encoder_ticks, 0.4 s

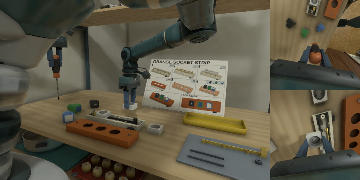R joints 79 15 -100 72 84 -75 -20, 516 -52 80, 0 0 -100, -98 20 0, 45. L joints 101 55 -101 98 97 -87 123, 478 281 245, 0 -2 -100, -99 15 0, 33. Torso joints 452. Base. Camera -140 -244 281, 95 25 -20, 25 -97 1
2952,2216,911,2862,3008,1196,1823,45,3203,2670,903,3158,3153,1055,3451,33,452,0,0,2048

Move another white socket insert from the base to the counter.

2929,2275,912,2780,3019,1226,1683,35,3204,2670,903,3157,3153,1053,3450,0,451,0,0,2048
